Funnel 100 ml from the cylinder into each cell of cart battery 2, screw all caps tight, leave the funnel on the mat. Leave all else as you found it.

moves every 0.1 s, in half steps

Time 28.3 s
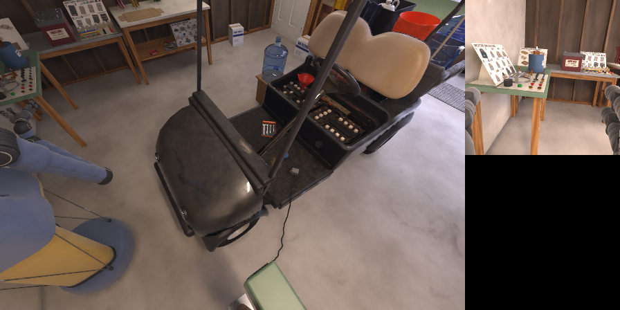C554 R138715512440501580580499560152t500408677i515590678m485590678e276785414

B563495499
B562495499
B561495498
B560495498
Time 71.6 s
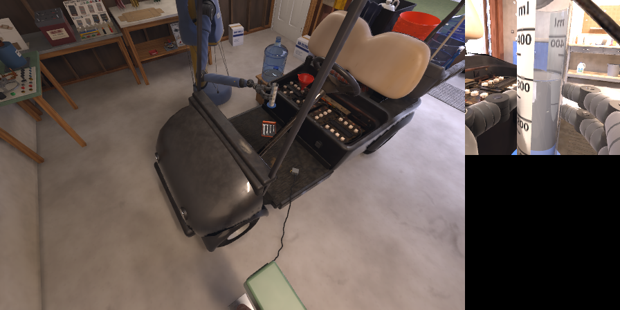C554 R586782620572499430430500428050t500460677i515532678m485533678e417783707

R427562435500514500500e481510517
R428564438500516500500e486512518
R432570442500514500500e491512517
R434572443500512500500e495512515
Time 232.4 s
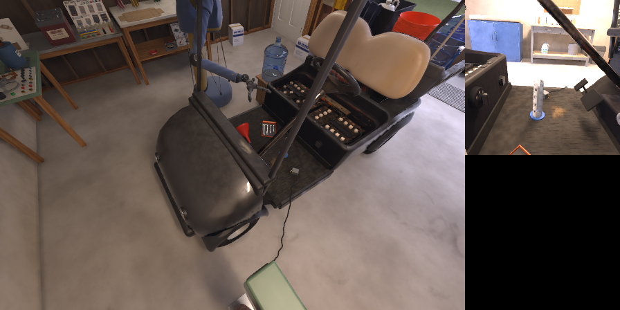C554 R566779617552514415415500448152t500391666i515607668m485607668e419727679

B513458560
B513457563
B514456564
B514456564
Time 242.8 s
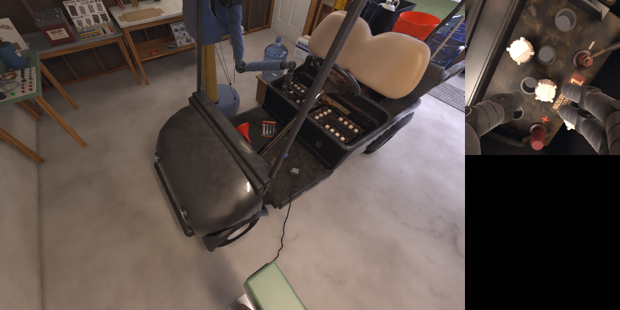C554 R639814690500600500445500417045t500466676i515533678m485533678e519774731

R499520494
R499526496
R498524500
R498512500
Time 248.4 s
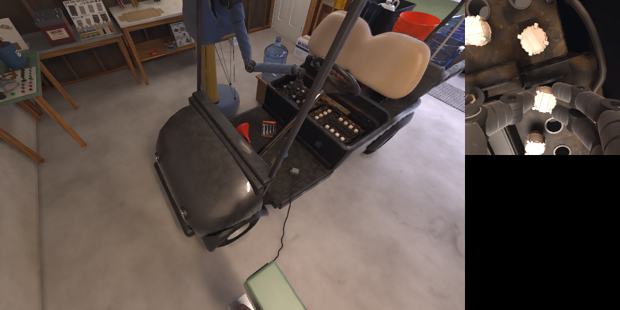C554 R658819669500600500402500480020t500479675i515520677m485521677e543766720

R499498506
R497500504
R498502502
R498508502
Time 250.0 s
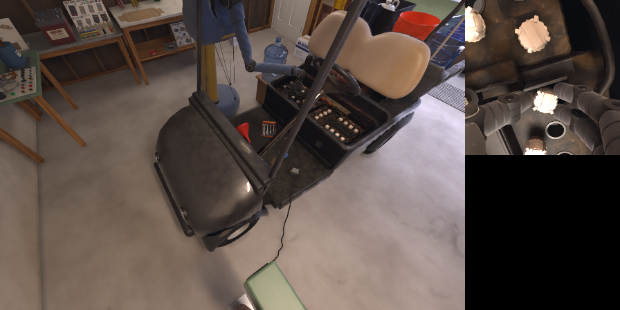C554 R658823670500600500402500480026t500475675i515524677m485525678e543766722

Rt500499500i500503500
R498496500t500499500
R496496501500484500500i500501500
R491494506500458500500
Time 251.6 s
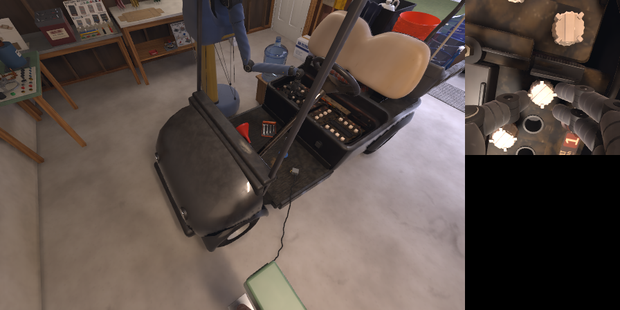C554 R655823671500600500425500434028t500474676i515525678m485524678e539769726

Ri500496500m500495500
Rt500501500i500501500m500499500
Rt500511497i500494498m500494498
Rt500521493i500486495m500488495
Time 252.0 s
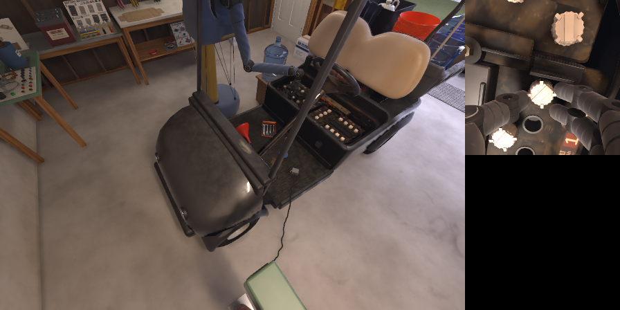C554 R655823671500600500425500434025t500474676i515524678m485520678e539769726

Rt500523491i500483494m500485494
Rt500523490i500481493m500488495
Rt500523490i500480493m500493497
Rt500525489i500477491m500494498
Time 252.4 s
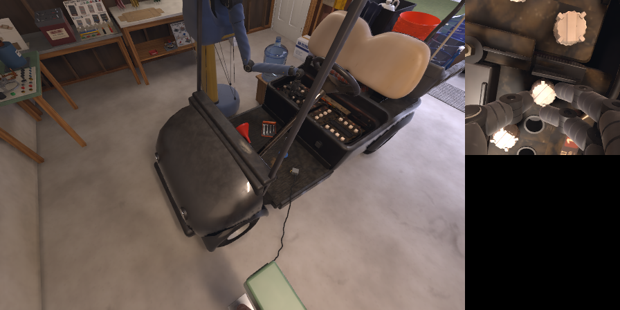C554 R656823672500600500425500434015t500478676i515524677m485506672e539769726

R498496498500516500500i500476491m500496499
R500496500500544500500m500498500
R500494500500562498500t500524490m500500501
R502494500500568498500e513494496
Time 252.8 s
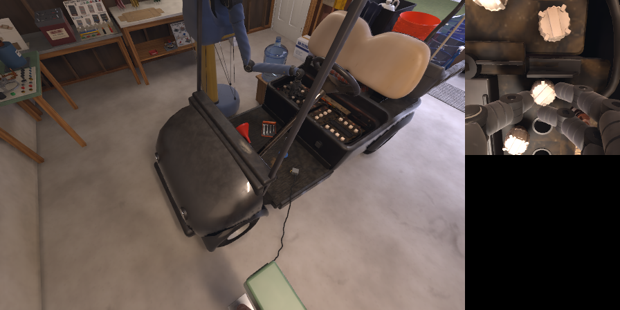C554 R656823672500600500410500457013t500478676i515523677m485505672e540768725

R502496500500568500500t500522490i500478492m500501500
R502496500500568500500t500521491m500501500
R502494500500568500500t500520492i500479493m500502501
R502494498500570500500t500519492m500502501
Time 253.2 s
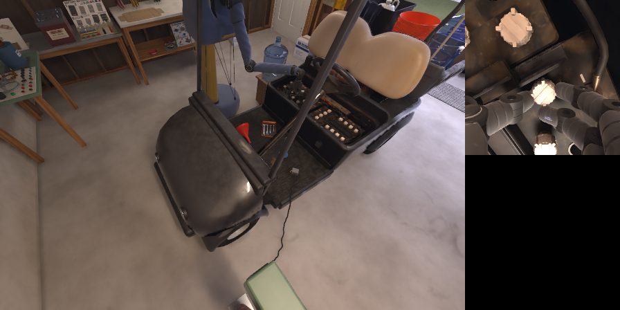C554 R658823672500600500400500508014t500478676i515524678m485505672e543766722

R500496498500554500500i500480493m500502501
R498494500500524500500t500518493m500502501
R498494500500506500500
Rm500502501
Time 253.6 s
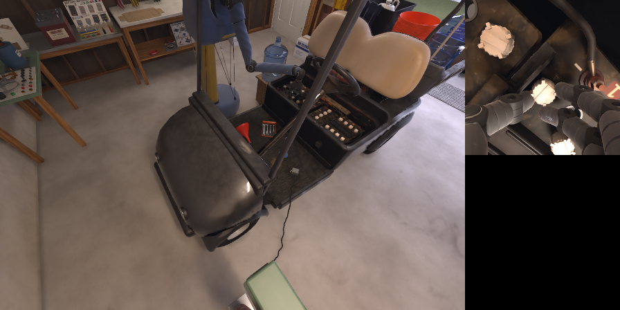C554 R658823672500600500405500531014t500478676i515524678m485506673e544765720

Rt500517493i500480493
Rt500509497i500490497m500501500
Rt500500499i500499500m500499500
Rt500498500i500501500m500501500
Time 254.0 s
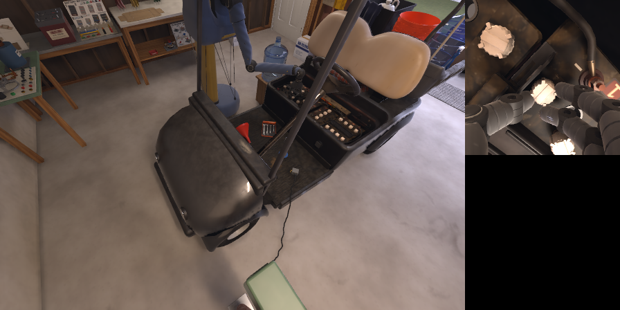C554 R658823672500600500405500531015t500478676i515525678m485507673e544765720

Rt500497500i500503500m500503500
Rt500496500i500504500m500505500
Rt500493500i500506500m500513502
R498494500t500491501i500503500m500516504
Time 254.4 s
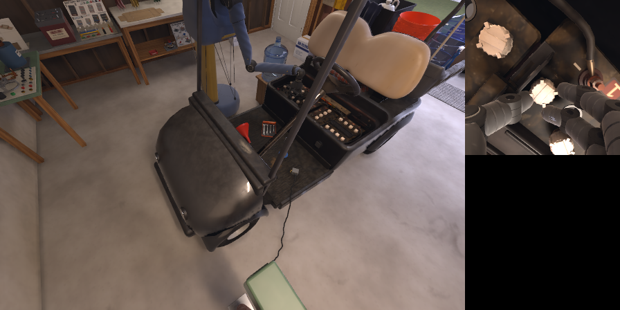C554 R658823672500600500405500532021t500477675i515529678m485512674e544765720

Rt500490501i500500499m500515504
R500494498t500489502i500498500m500510503
Rt500488502
R500494498500486498500t500488502
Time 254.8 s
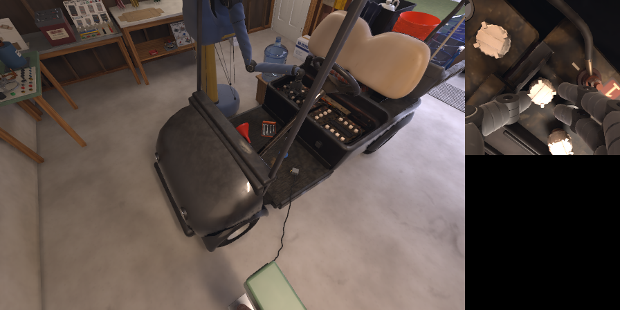C554 R657823672500600500405500532031t500474675i515529678m485527678e544765720

R498494498500458498500t500487502m500502500
R498492500500438500500t500486503
R496494497500432500500t500489502
R493496497500432498500
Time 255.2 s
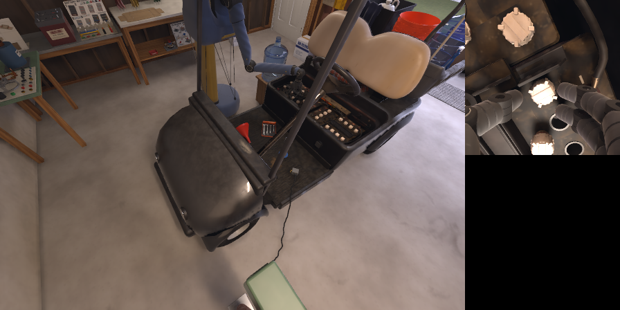C554 R657823672499600500400499491044t500462677i515528678m485528678e542766722

R492496500500432498500t500505500
R492496499498432498500t500509499
R493498495498434498500t500509499m500502501
R493498497500450498500m500503501
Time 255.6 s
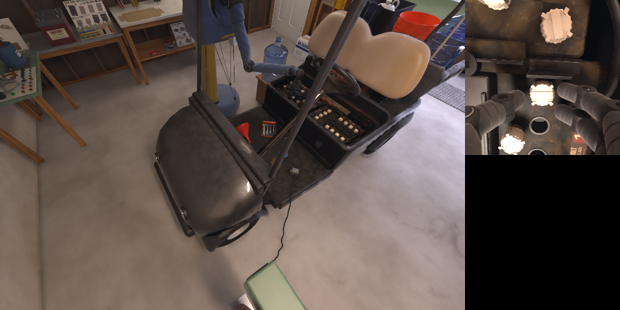C554 R656823671500600500419500442038t500468677i515528678m485528678e539768725

R496496501500476500500
hold
R500496500
hold
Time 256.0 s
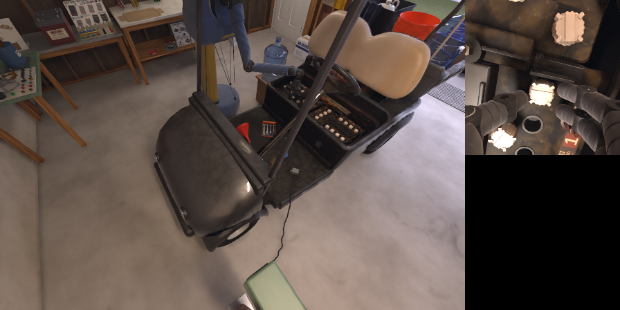C554 R655823671500600500425500434036t500469677i515528678m485529678e539768726

hold
Rt500504500i500496500m500495500
Rt500505500i500495500
Rt500505500i500495500m500495500
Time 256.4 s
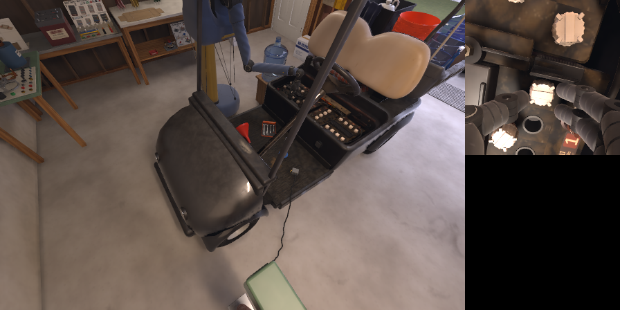C554 R655823671500600500425500434031t500472677i515526678m485526678e539768726

Rt500505500i500495500m500495500
Rt500499500i500495500m500495500
Rt500509497i500493498m500493498
Rt500519492i500486494m500487495
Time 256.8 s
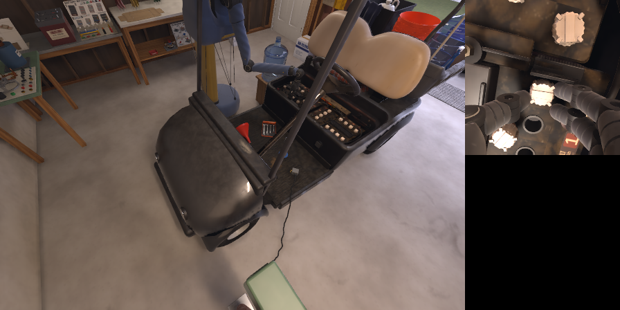C554 R655823671500600500425500434025t500474677i515523679m485520678e539768726

Rt500528488i500480491m500483492
Rt500526489i500480492
Ri500477492m500491497
R496494497500506498500t500524489i500475491m500498500
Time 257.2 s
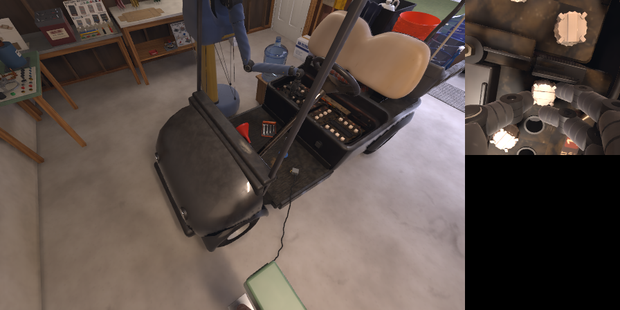C554 R656823672500600499425499434014t500478675i515523678m485506671e539768726

R498494500500530498500
R500494502500554500500t500523490i500476491m500500501
R502494500502566500500
R502494500502570500500t500522491i500478492m500501501e516494493
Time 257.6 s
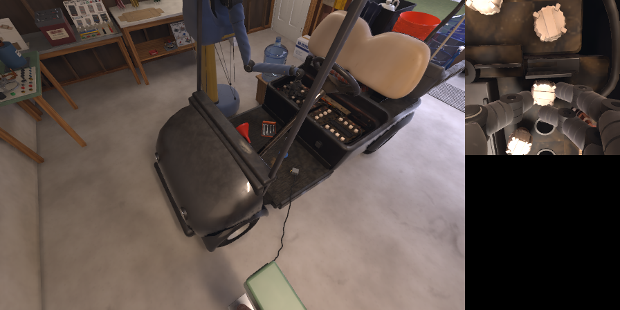C554 R656823672500600500407500463014t500478676i515523678m485506673e541768724

R502494500500570500500t500521491
R502494500500568500500t500520492i500479493m500502501
R502494500500568500500t500519493
R502494500500564500500t500518493i500480493
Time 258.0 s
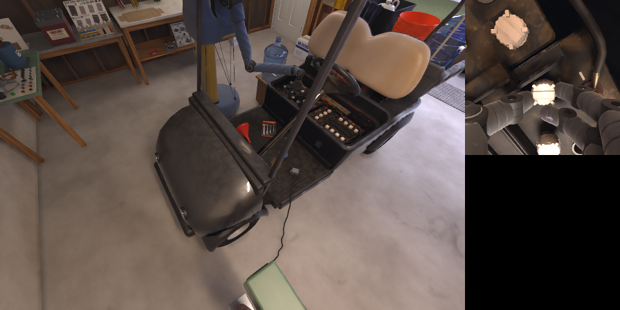C554 R658823672500600500401500514014t500479676i515524678m485508674e543766721

R500494498500542500500t500516493i500482494m500500499
Rt500514495m500501500
Rt500512495i500484494m500502500
Rt500511496i500483494m500502501
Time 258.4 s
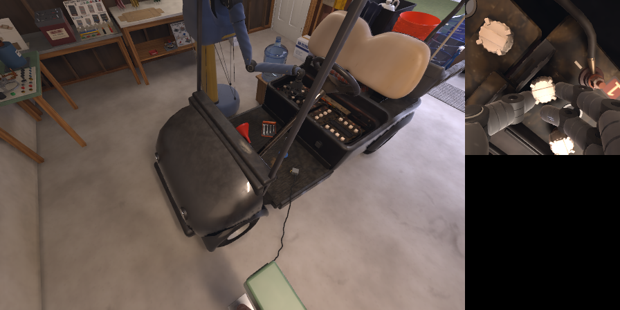C554 R658823673500600500405500531014t500480676i515524678m485508673e544766720

Rt500508497i500487496
Rt500503499i500496499m500499500
Rt500499500i500501500m500499499
Rt500498500i500502500m500501500
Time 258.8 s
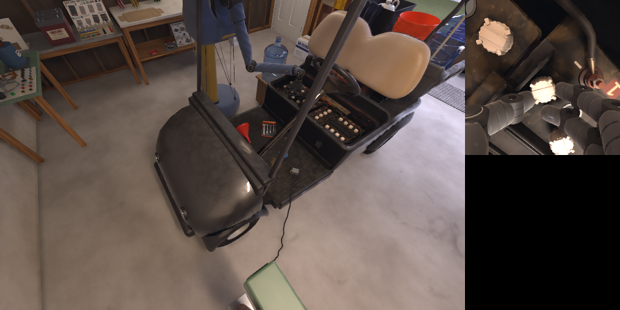C554 R658823673500600501405500531015t500479676i515525678m485509674e544766720

Rt500497500i500503500m500503500
Rt500497500i500504500m500505501
R496496497498502500500t500493500i500505500m500513503
Rt500491500i500502499m500514503
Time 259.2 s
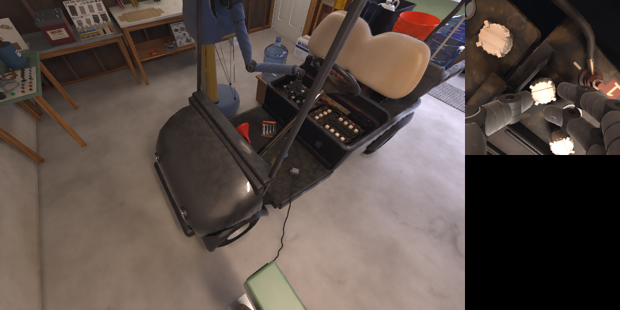C554 R658823673500600500405500531023t500476676i515529679m485514674e544766720

Rt500490501m500513503
Rt500490502i500499500m500508502
R501494496500496498500t500489502m500505501
R499494496500472498500t500489502
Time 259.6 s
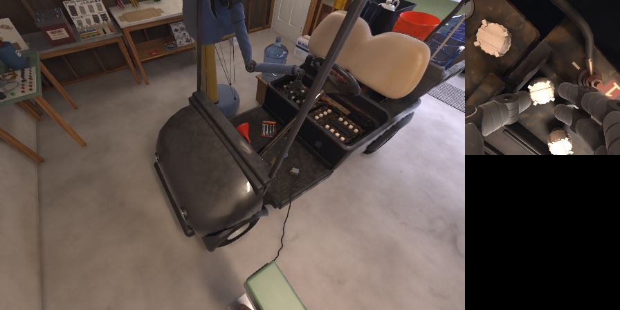C554 R657823673500600500405500530031t500474675i515529678m485527678e544766720

R497494495498446500500t500488503
R495494495498436500500t500489503
R493496497500434498500
R492496500500432498500t500499500
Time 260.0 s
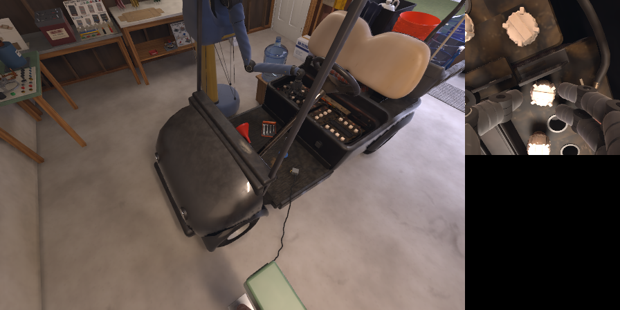C554 R657823672500600500401500485044t500462678i515529678m485528678e542767723

R492496500500436498500t500506499
R494496497500462500500t500508499
Rm500503501
hold
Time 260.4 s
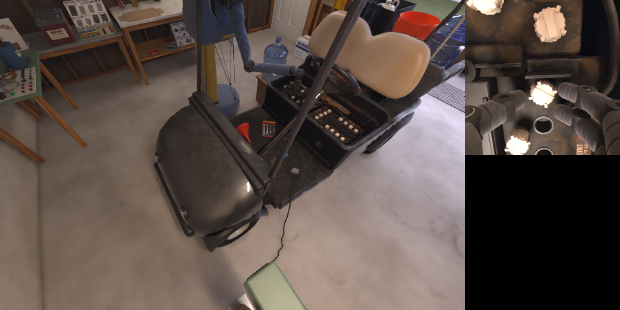C554 R656823672499600500411500455036t500469677i515529678m485526677e540768725

Rm500504502
Rt500505500i500495500m500499501
Rt500506500i500494500m500496501
Rt500506500m500495500
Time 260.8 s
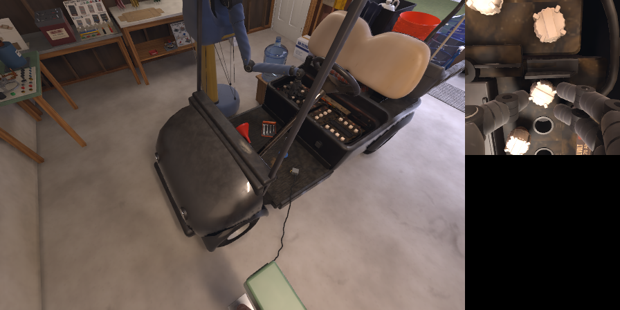C554 R656823672499600500410500456030t500473677i515526678m485525678e540768725

Rt500506500i500494500m500494500
Rt500505498i500497499m500497499
Rt500512495i500492497m500493497
Rt500518492i500487494m500489495
